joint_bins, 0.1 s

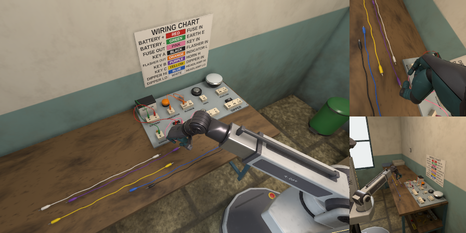R joints -45 106 82 -4 -75 1, 499 445 124, -3 -11 -99, 74 67 -9, 5, tips 18 31 104, 18 64 105, 7 36 87, -8 31 79, -18 32 71. Torso joints 479. Base. Camera 93 609 841, 61 -23 -76, -39 -92 -3

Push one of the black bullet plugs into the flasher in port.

120 125 130 124 130 156 12 128 128 128 128 128 128 128 128 128 128 128 128 128 128 128 128 128 128 128
